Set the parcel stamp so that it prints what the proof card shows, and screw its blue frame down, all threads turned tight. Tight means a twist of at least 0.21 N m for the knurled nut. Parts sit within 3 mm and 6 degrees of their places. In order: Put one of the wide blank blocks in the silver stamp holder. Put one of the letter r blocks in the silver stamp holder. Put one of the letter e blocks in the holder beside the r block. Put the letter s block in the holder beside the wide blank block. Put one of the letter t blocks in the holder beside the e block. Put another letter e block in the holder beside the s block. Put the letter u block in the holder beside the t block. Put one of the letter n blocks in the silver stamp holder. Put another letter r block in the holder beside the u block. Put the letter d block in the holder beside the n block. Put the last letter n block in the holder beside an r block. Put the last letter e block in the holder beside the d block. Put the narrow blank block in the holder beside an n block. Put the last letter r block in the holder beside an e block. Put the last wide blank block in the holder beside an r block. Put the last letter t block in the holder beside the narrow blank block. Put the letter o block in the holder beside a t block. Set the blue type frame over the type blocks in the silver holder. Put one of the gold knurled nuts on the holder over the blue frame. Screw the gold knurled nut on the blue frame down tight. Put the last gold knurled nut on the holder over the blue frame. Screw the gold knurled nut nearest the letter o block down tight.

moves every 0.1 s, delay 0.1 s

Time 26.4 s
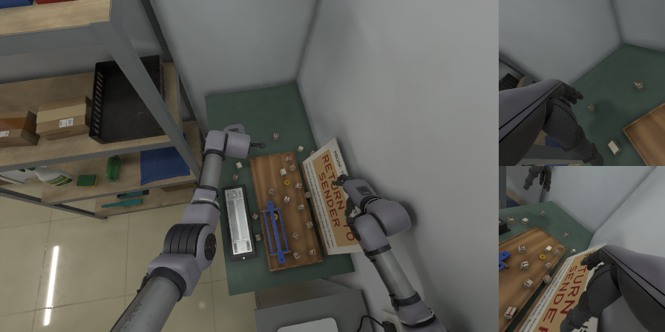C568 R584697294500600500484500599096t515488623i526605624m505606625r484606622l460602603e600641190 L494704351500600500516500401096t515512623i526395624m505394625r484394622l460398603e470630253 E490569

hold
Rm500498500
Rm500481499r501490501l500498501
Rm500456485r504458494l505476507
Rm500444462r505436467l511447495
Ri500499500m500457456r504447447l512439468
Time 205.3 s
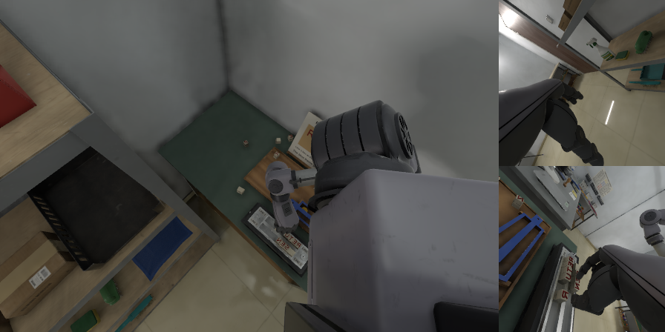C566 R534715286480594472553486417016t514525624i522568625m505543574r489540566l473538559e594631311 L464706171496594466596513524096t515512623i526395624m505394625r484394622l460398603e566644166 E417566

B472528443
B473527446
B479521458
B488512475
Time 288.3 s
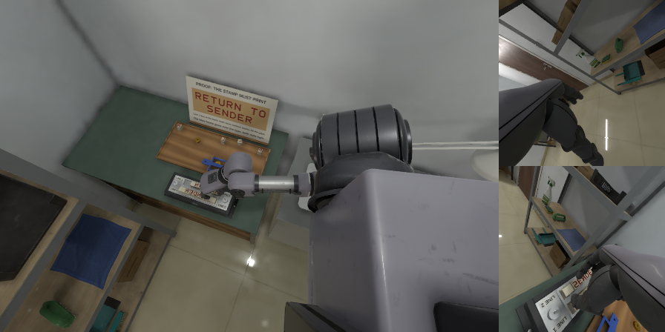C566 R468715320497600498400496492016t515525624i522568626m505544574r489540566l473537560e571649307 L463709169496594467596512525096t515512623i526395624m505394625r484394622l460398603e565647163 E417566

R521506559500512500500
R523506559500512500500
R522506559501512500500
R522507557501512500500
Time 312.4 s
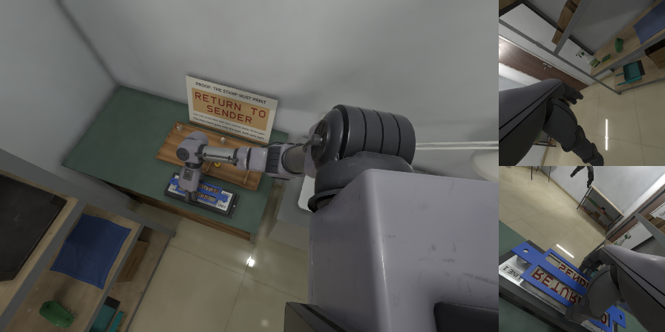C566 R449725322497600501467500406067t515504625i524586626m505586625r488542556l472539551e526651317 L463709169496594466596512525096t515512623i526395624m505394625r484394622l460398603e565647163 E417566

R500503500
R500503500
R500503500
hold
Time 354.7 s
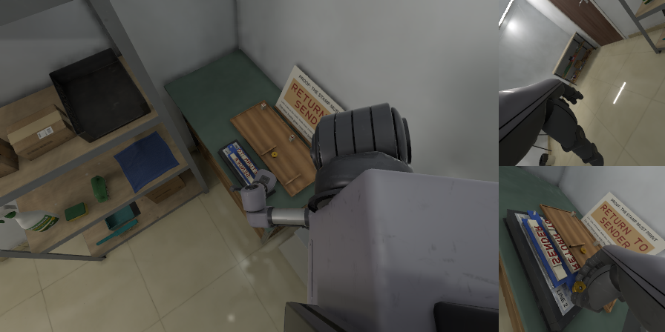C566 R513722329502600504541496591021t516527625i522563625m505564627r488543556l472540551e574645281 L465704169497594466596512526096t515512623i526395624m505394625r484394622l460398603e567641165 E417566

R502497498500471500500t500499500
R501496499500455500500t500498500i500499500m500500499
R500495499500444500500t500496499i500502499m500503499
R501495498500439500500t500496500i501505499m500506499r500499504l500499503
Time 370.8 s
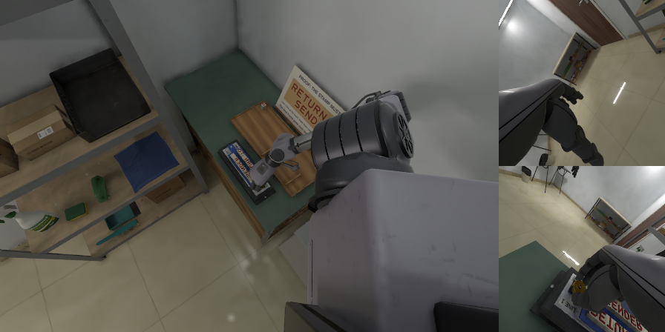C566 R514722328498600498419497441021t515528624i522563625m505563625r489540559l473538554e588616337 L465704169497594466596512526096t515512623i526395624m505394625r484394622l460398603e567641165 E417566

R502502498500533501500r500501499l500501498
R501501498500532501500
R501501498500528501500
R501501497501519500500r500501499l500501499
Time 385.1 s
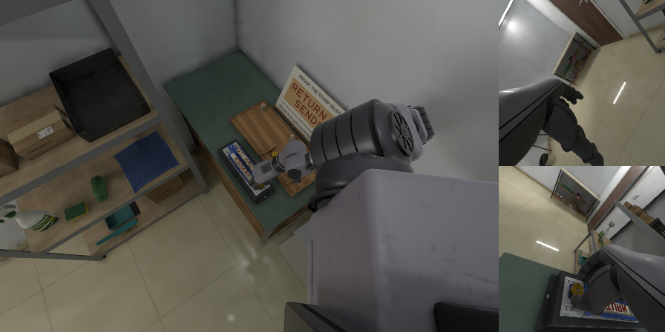C566 R514719327495600498404495472031t515523624i522568625m505570625r488541560l473539555e596616328 L465704169497594466596512526096t515512623i526395624m505394625r484394622l460398603e567641165 E417566

Rr500500504l500500503
hold
hold
R500506502500489500500i500501500
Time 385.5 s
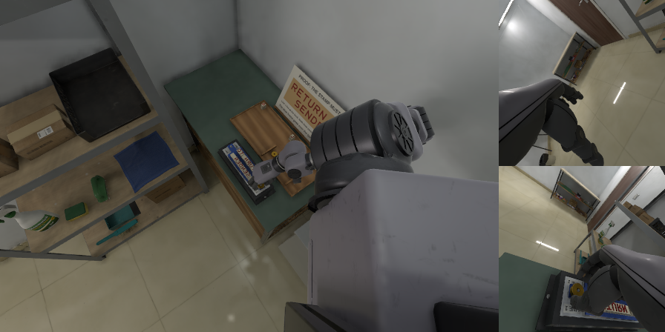C566 R514719327495600498404495472033t515523624i523570625m505571625r489540565l473537559e596616328 L465704169497594466596512526096t515512623i526395624m505394625r484394622l460398603e567641165 E417566

R499511504500476500500
R497507504500465500500
R498502501500457500500
R499500500499461500500
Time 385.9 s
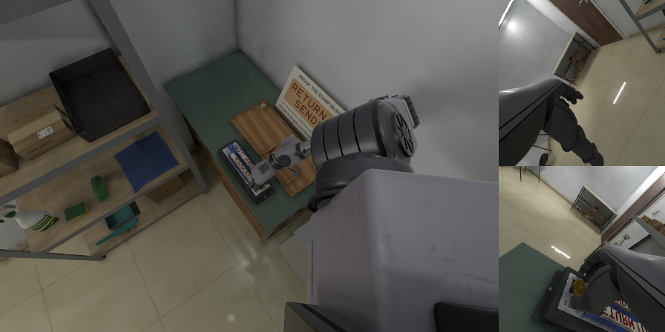C566 R514723328496600498418495444033t515523624i523571625m505571625r489540566l473538560e588615337 L465704169497594466596512526096t515512623i526395624m505394625r484394622l460398603e567641165 E417566

R499500500499469500500t500501500i500499500m500499500
R500501500499482499500t500504500i500496500m500496500
R500501500500493499500
Rt500504500i500496500m500496500
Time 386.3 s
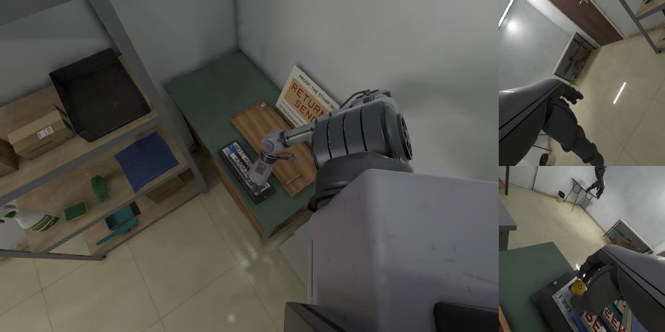C566 R513723328497600496450495414031t515524624i523570625m505570625r489540566l473538560e580618342 L465704169497594466596513526096t515512623i526395624m505394625r484394622l460398603e567641165 E417566

Rt500504500i500495500m500496500
Rt500499500m500496500
Ri500495500m500496500
R500500499500501500500i500497500m500495500
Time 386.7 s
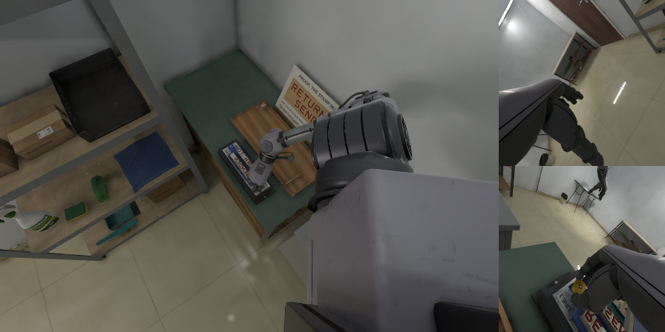C566 R513723328498600496451495413024t515525624i522565625m505564625r489540566l473538560e580619342 L465704169497594466596512526096t515512623i526395624m505394625r484394622l460398603e567641165 E417566

R501500500500505500500t501505499m500499499
R501500501500509500500t502516496i500495498m500496498r500500498l500500498
R501500501500510500500t503526492i499490496m500491495r500500497
R500500500500508500500t503527491i499487495m500488494l500500497
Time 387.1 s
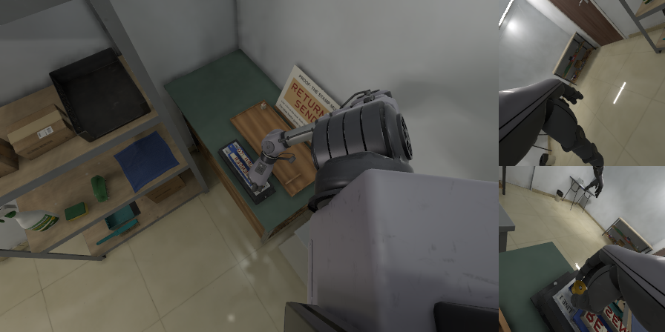C566 R514723328497600496445495416022t515526624i522563626m505564625r489540565l473538559e581618342 L465704169497594466596512526096t515512623i526395624m505394625r484394622l460398603e567641165 E417566

R499500500500505500500i499486495m500487494r500500497
Rr500500497l500500498
Ri499487496l500500498
Rr500500497l500500498
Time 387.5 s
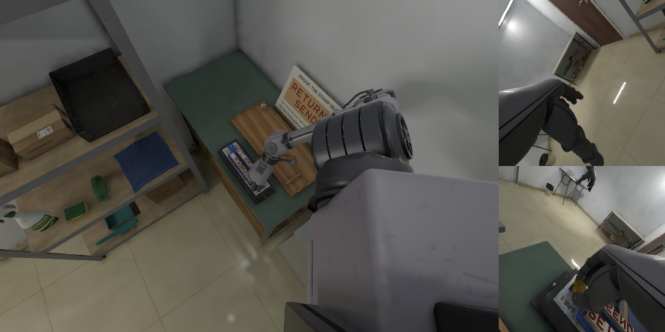C566 R514723328497600496439495421020t514528624i522563625m505563625r489540561l473538556e582617342 L465704169497594466596512526096t515512623i526395624m505394625r484394622l460398603e567641165 E417566

hold
Rm500488495r500501497l500501498
R500500500500501500500
R499500500500507500500
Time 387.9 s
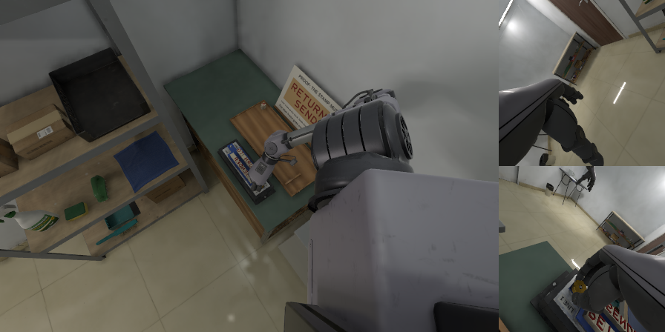C566 R514723328497600496439495421020t514528624i522563625m505563625r488541558l473538554e582617342 L465704169497594466596512526096t515512623i526395624m505394625r484394622l460398603e567641165 E417566

R499500501500513500500r500501499l500501498
R499500501500516501500
R500500501500516501500
R500500501500515500500r500501499l500501499
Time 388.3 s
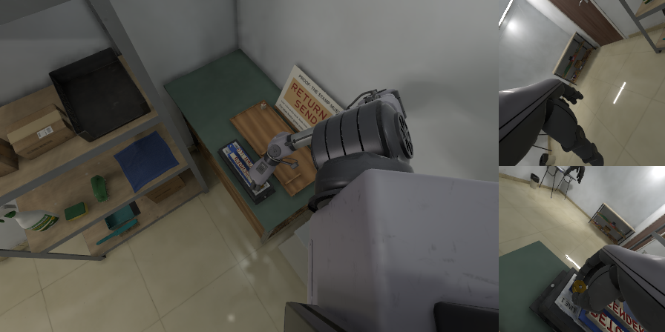C566 R513723328496600496427495432020t514528624i522563625m505563625r488542557l472539552e585616340 L465704169497594466596512526096t515512623i526395624m505394625r484394622l460398603e567641165 E417566

R500500501500515500500
R500500500500514500500
R500499500501514500500
R500500501501513500500
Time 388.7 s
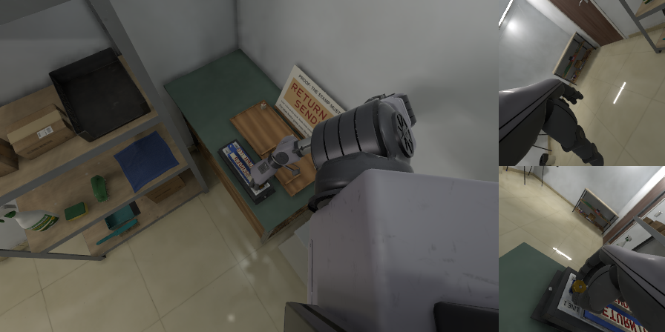C566 R513723328496600497412495452020t514528624i522563625m505563625r488543556l472540551e590616334 L465704169497594466596512526096t515512623i526395624m505394625r484394622l460398603e567641165 E417566

R500500501500512501500
R500500502500511500500
R500500502501510500500t506525492m500485494
R500500502501506500500
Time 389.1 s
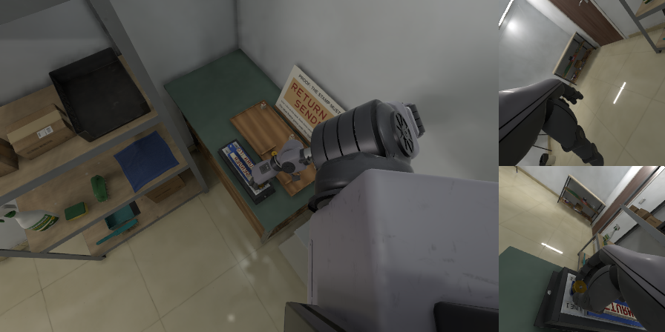C566 R513723328495600497406495466021t513528624i522563625m505565625r488543556l472540551e593617330 L465704168497594466596512526096t515512623i526395624m505394625r484394622l460398603e567641165 E417566

hold
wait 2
Rt503514496i499493498m500491496
Rt500501500i500499500m500499500
Rt500499500i500501500m500501500
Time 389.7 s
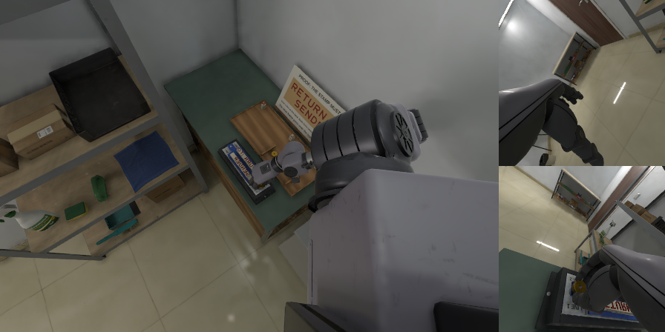C566 R513723328495600498405495471022t513527624i522563625m505565626r488543556l472540551e594618328 L465704168497594466596512526096t515512623i526395624m505394625r484394622l460398603e567641165 E417566

hold
Rt500499500i500501500m500501500
Rm500502500
Rt500495500i500504500m500505500
Rt501495500i501506499m500506499r500498504l500499504
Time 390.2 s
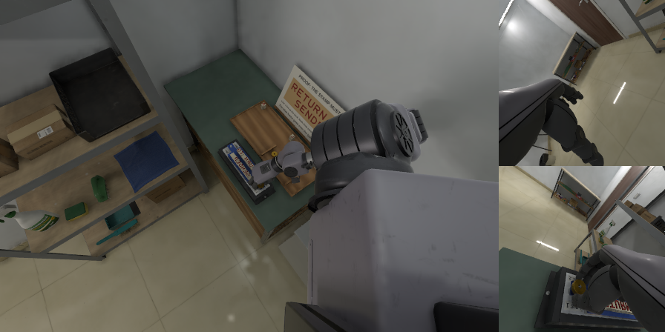C566 R513723328495600499404495471026t513526624i522566626m505567626r488543556l472540551e594618328 L465704169497594466596512526096t515512623i526395624m505394625r484394622l460398603e567641165 E417566

Rt501497500i501507499m500503499r500497506l501498505
Rt502500500i500503500r500497507l501498506
R500500499500495500500r500499506l500499504
R501499499500485500500r500500504l500500503
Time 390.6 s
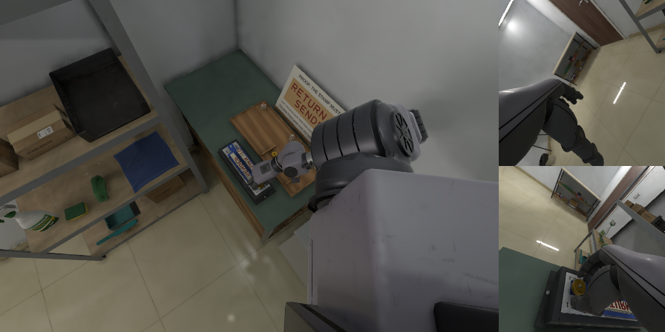C566 R514723328495600498405495468034t515522624i523572625m505571625r489539563l473538557e594618329 L466704168497594466596512526096t515512623i526395624m505394625r484394622l460398603e567641165 E417566

R500498500500473500500i500499500r500501503l500500502
R500498500500461499500
R499499500499457500500
R499500500499464500500l500500501
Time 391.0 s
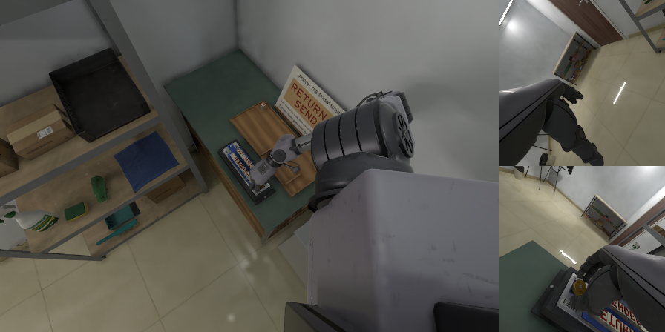C566 R514723328496600497432495427034t515523624i523571625m505571625r489540566l473538559e584616341 L465704169497594466596512526096t515512623i526395624m505394625r484394622l460398603e567641165 E417566

R499501500499474500500t500502500i500497500m500498500
R500501499499487499500t500504500i500495500m500495500
Rt500504500i500495500
Rt500499500i500495500m500495500
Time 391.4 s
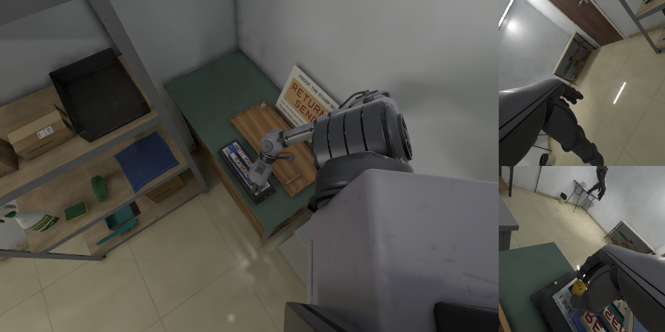C566 R513723328497600495451495413029t515524624i522568625m505568625r489540566l473538560e580618342 L465704169497594466596513526096t515512623i526395624m505394625r484394622l460398603e567641165 E417566

R500500500500500500500i500495500m500495500
Ri500495500m500495500
Ri499495500m500495500
R500500500500502500500t500503500i500498500m500499500
